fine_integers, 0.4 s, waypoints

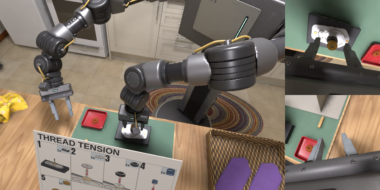R 758 -229 912, 27 62 -74, 92 -40 0, 44. L 571 -14 884, 0 0 -100, 63 -78 0, 60. Base. Camera 805 229 1540, -45 -41 -79, -72 69 6
75832,-22928,91234,-21860,-14285,-8377,4404,57130,-1388,88426,29566,10515,-14,5963,0,0,0

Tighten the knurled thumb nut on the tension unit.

75817,-22937,91244,-21862,-14281,-8373,4404,57035,-1216,90083,29570,10514,-11,5963,-3,-1,-1
